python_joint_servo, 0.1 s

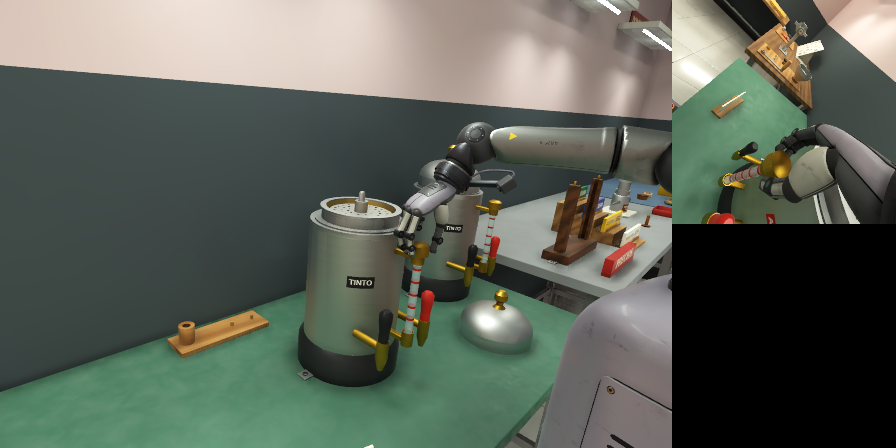R joints 138 54 46 95 146 65 122, 475 -160 287, -1 -2 -100, 17 99 -2, 34, tips 13 16 105, 20 62 105, 6 64 105, -8 34 55. Torso joints 698. Base. Camera -14 345 525, 80 -53 -29, -53 -84 7
arm.servo_j([2.411, 0.950, 0.811, 1.661, 2.541, 1.140, 2.123])
arm.gripper.move(0.034)
arm.move_thumb(0.013, 0.016, 0.105)
arm.move_index(0.020, 0.062, 0.105)
arm.move_middle(0.006, 0.064, 0.105)
arm.move_ring(-0.008, 0.034, 0.055)
torso.move(0.698)
base.move(0.000, 0.000, 0.000)

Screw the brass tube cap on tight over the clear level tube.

arm.servo_j([2.202, 0.789, 0.960, 1.375, 2.656, 1.545, 1.550])
arm.move_middle(0.006, 0.063, 0.105)
arm.move_ring(-0.008, 0.034, 0.056)
